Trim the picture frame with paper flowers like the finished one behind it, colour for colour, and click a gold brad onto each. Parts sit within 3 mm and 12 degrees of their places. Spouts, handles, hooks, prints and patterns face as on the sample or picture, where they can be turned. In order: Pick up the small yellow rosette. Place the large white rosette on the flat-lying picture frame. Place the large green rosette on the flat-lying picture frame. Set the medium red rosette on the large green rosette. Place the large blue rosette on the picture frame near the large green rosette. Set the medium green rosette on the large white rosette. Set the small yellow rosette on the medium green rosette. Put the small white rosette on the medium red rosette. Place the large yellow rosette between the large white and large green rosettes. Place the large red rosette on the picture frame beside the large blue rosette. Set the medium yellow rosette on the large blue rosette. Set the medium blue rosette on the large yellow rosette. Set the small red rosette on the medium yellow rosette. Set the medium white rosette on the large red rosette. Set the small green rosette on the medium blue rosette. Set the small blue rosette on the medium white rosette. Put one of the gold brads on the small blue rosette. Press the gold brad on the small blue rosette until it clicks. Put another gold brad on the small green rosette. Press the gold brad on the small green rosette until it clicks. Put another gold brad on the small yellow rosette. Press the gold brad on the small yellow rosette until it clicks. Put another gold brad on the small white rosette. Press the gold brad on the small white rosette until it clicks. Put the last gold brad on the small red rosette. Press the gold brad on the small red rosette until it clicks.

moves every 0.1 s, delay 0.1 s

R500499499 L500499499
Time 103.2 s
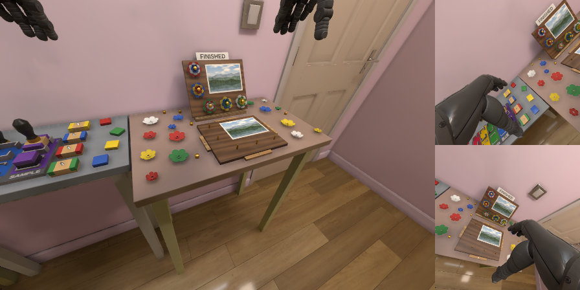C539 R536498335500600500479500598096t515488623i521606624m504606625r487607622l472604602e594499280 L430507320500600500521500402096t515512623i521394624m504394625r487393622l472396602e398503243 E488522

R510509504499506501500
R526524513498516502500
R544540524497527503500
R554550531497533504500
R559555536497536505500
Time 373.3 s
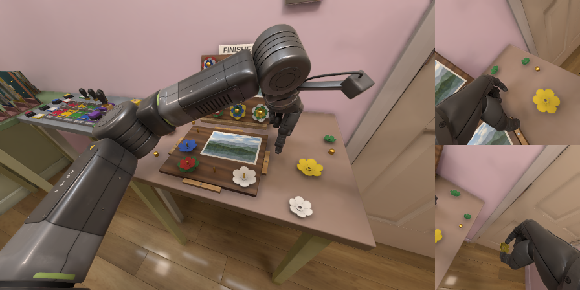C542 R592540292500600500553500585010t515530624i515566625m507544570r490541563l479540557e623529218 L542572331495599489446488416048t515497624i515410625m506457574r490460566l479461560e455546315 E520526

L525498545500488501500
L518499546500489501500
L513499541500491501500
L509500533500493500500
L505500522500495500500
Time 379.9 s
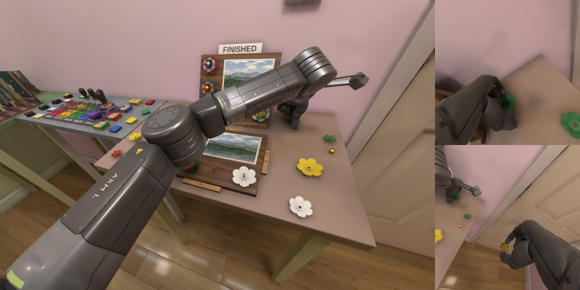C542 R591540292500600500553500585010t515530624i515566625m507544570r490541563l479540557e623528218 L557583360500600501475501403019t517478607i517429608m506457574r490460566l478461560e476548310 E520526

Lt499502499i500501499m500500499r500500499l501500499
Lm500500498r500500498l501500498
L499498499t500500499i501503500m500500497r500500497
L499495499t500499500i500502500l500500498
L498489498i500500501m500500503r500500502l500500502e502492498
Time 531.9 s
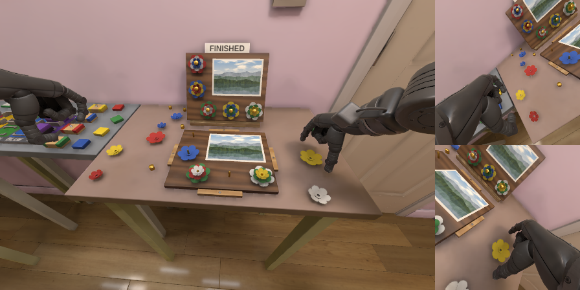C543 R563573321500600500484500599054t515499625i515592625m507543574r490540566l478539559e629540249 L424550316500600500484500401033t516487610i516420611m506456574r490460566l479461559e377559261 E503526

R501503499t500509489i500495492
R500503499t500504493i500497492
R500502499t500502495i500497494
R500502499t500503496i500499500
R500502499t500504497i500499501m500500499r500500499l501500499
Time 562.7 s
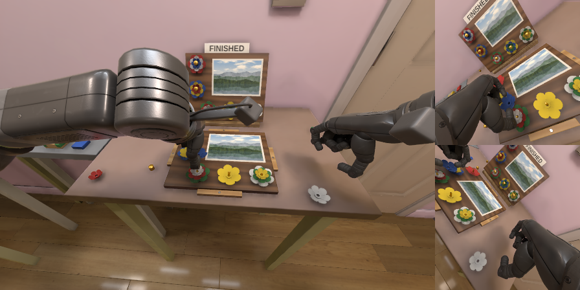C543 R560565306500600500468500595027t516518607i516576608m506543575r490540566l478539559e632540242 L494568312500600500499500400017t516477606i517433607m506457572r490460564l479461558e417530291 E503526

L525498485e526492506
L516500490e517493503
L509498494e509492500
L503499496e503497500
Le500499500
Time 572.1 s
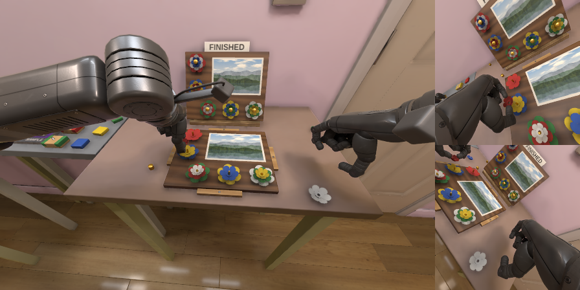C543 R559559306500600500468500595027t516518607i516576608m506543575r490540566l478539559e630534242 L478562324500600500513500401010t517472607i518437608m506457573r490459564l479461559e403528286 E503526

L502504500500511497500
L502505500501511497500
L501506500501509497500
L501505499500506498500
L500505499
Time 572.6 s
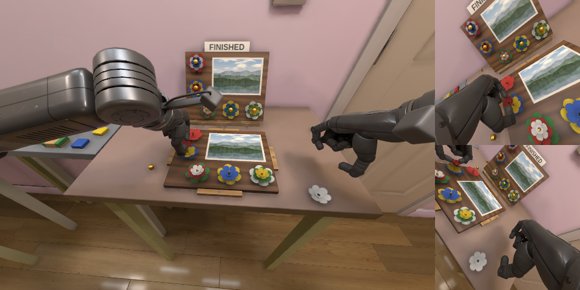C543 R559559306500600500468500595027t516518607i516576608m506543575r490540566l478539559e630534242 L479565324505600500497500400010t517472607i518437608m506457573r490459564l479461559e399532285 E503526

L500505499
L500505499
L500504499i500501500
R498501496500498500500 L499504499i500501500
R497505492500496500500 L499504499t500501500i500499500
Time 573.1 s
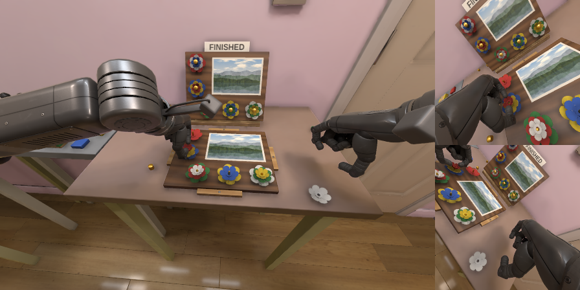C543 R559559306500600500467500595027t516518607i516576608m506543575r490540566l478539559e630534242 L479568324505600500497500400010t517472607i518437608m506457573r490459564l479461559e399534285 E503526

R494511486500493500500 L499503499t500502500
R492515481500491500500 L500502499t500503500i500498499
R491518478500489500500 Lt500503500i500497500
R491517478500489500500 L499498499t499505500i499493500
R493514483500491500500 L499494499t499503500m500500501r500500501
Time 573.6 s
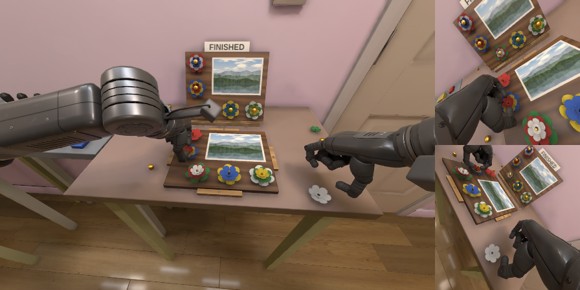C543 R555567297500600500453500588027t516518607i516576608m506543575r490540566l478539559e633538237 L479569324505600499497500400016t517476607i517432608m506456573r490459564l479461559e398534285 E503526

R495508489500494500500 L498490501l500500501
R497503495 L495487508500501500500
L490485517500502500500r500500501e497494496
L484487529500503501500
L479489538501504501500
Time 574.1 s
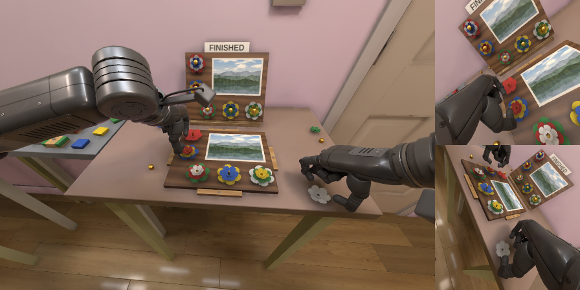C543 R554570294500600500448500585027t516518607i516576608m506543575r490540566l478539559e633539236 L475563331504600499494500400020t516478607i517429608m506457574r490459566l479461560e397532284 E503526

L475493544501504502500
L474493546501505502500
L475494545501505502500
L476494542501504501500e504501503
L480495535501503501500e506498504
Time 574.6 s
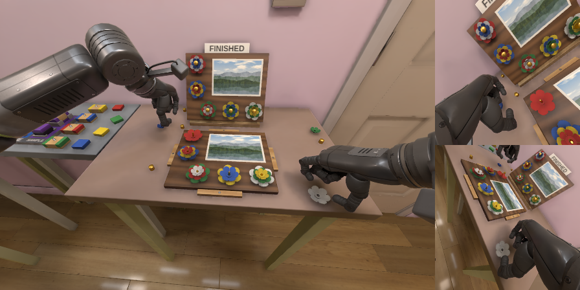C543 R556576294500600500448500586027t516518607i516576608m506543575r490540566l478539559e635545235 L465567354501600499486499401020t516478607i517429608m506456574r490459566l479461560e399540284 E503526

L484495528501503501500
L490496519
L493497511
L496498504
hold
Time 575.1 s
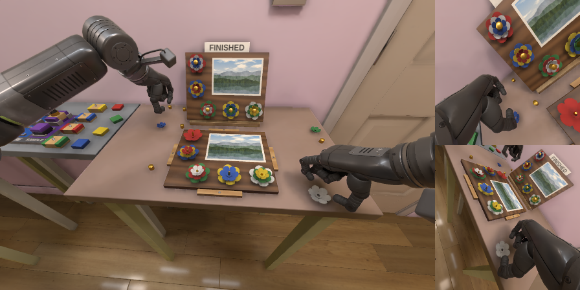C543 R554570294500600500448500586027t516518607i516576608m506543575r490540566l478539559e633539236 L458559364501600500483500401020t516478607i517429608m506456574r490459566l479461560e400534286 E503526

L500499499
hold
L500499499500501500500
hold
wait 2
R500505498
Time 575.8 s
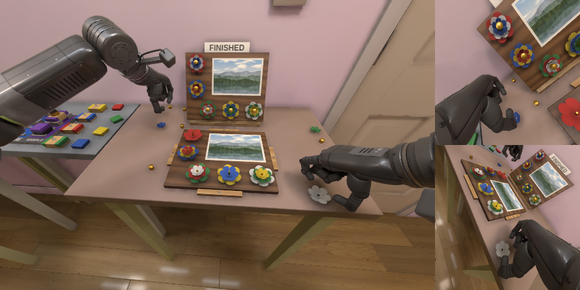C543 R554570294500600500448500586027t516518607i516576608m506543575r490540566l478539559e633539236 L458559364500600500482500402020t516478607i517429608m506456574r490459566l479461560e400534286 E503526

R501511498
R501511499
R500508499t500503500i500497500
R499504499t501505500i501495500
R499502499i501495500
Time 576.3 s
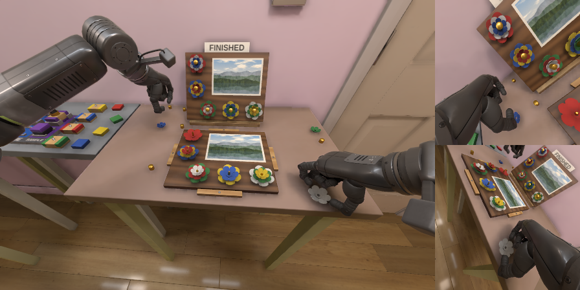C543 R554574294500600500448500586023t516521607i516573608m506543575r490540566l478539559e634541234 L458559364500600500482500402020t516478607i517429608m506456574r490459566l479461560e400534286 E503526

Ri501496500
R500500499i500498500
Rt500497500
Rt499498499i500498499m500500498r500500499l501500499
Rt499500499i500497499m500500497r500500498l501500498
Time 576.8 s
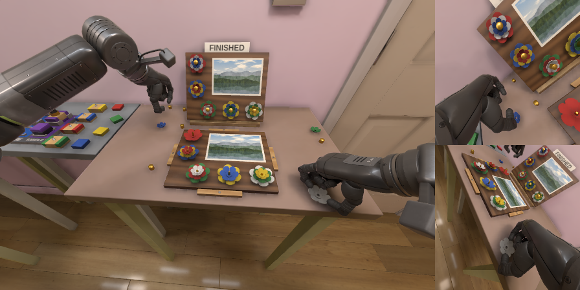C543 R554575294500600500448500586021t517521607i517570608m506543574r490540566l478539559e634541234 L458559364500600500482500402020t516478607i517429608m506456574r490459566l479461560e400534286 E503526

Rr500500497
R499495499t500501500m500500498r500501498l500501498
R499490500m500500498
R496482502t500501500
R491476505i500499500r500500499e494486515
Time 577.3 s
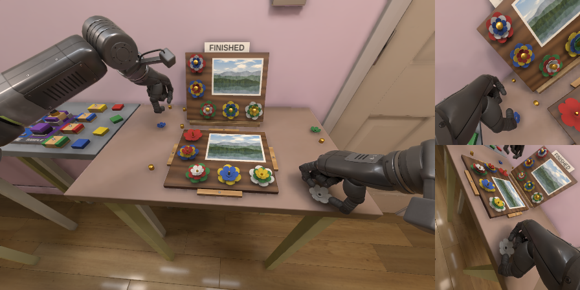C543 R554573294500600500448500586019t516522606i517568607m506544570r490541563l479540557e634541235 L458559364500600500482500402020t516478607i517429608m506456574r490459566l479461560e400534286 E503526

R480475513500501500500
R469480520t500501500i500498500
R460488526500502500500
R456494530t501501500
R455497530501502500500t501501500
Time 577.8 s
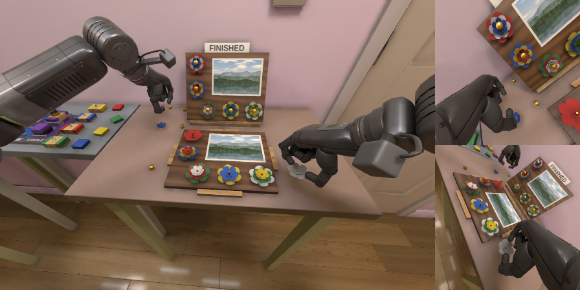C543 R540569306500600499450501587017t516523606i517566607m506543570r490541562l479540556e624537256 L459565364500600500482500402020t516478607i517429608m506456574r490459566l479461560e402540285 E503526

R455498530501502500500e462487543
R455498530501502500500m500500501r500500501
R456497530501502500500l500499501
R456498530m500500502
R456498530500502501500r500500501
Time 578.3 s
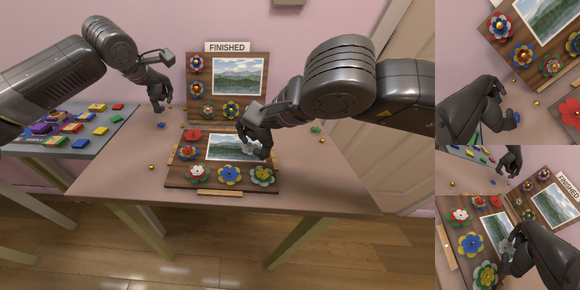C543 R515563322501600500453501588016t517524606i517566607m506543571r490541563l479539557e601525276 L458559364501600500482500402020t516478607i517429608m506456574r490459566l479461560e400534285 E503526

R456498530
R457497530501502500500r500500501l501500501
R458498529501502500500m500500501
R461498528501502500500
R467498523
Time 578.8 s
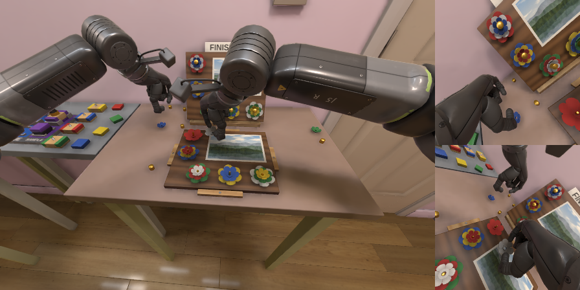C543 R492562337501600499456501590016t517524606i517566607m506543572r491541564l479539558e577524288 L458559364501600500482500402020t516478607i517429608m506456574r490459566l479461560e400534285 E503526

R475498518501501501500
R484498512501501501500r500500501
R491499507
R496499503
hold
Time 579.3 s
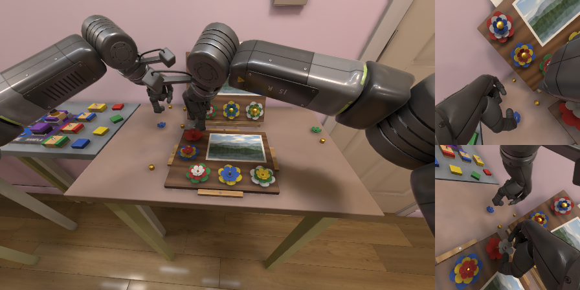C543 R484562344500600500457501590016t517524606i517566607m506543573r491541565l479539558e567524290 L458559363501600500482500402020t516478607i517429608m506456574r490459566l479461560e400534285 E503526

hold
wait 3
R502498499
R503498499
hold
hold
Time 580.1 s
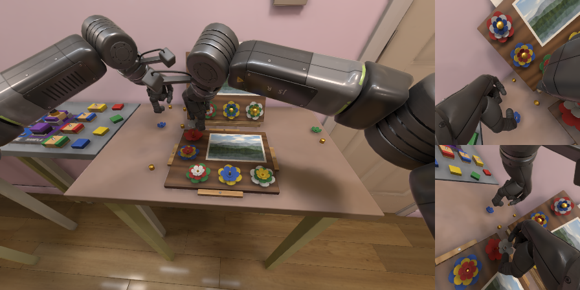C543 R484562344500600500457500590016t517524606i517566607m506543573r491541565l479539558e567524290 L458559363501600500482500402020t516478607i517429608m506456574r490459566l479461560e400534285 E503526

hold
R498500497
R496502496
R496503496500500501500
R496504497
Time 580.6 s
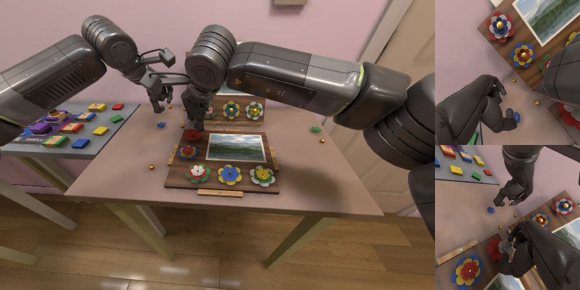C543 R483563343500600500457500590016t517524606i517566607m506543573r491541565l479539558e566525290 L458559363501600500482500402020t516478607i517429608m506456574r490459566l479461560e400534285 E503526

R497504497
R498505498
R500505498
R500505499
R501504499
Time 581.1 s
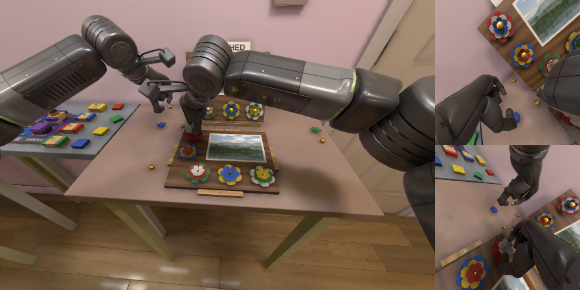C543 R482566342499600500457500590016t517524606i517566607m506543573r491541565l479539558e566526290 L458559364501600500482500402020t516478607i517429608m506456574r490459566l479461560e400534285 E503526

R501504499
R501505499t500498500i500502500m500500501
R501507499t499496500i499506500l500500501
R501506499t499495501i499509501m500500501r499500501
R501503499t499496500i499507500
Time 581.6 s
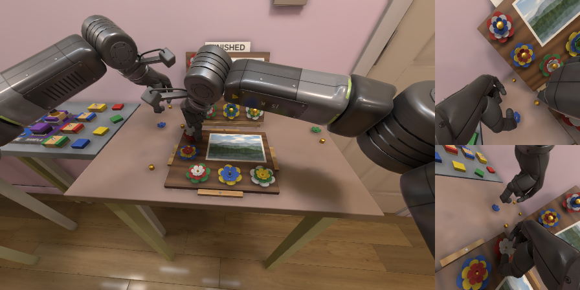C543 R482569342499600500457500590023t516520606i517572607m506543574r490541565l479539559e566528291 L458559364501600500482500402020t516478607i517429608m506456574r490459566l479461560e400534285 E503526

Re498498500
R501498499
R501494499
R502491499500501500500t500502500i500497500
R508487498500503500500t501504500i501495500
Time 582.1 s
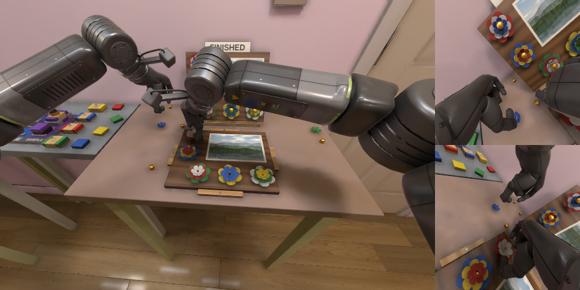C543 R482568343499600500457500590026t516518606i516575607m506543574r490541566l479539559e566526290 L458559364501600500482500402020t516478607i517429608m506456574r490459566l479461560e400534285 E503526

R514486498500507500500t501504500
R524488498500511500500t500501500i500499500
R530492498500515500500t500501500i500499500m500500498r500500498l500500499
R536496498500517500500t500501500m500500501r501500500l500500501
R537498498501518500500t500500499i500498500m500501500l500500499
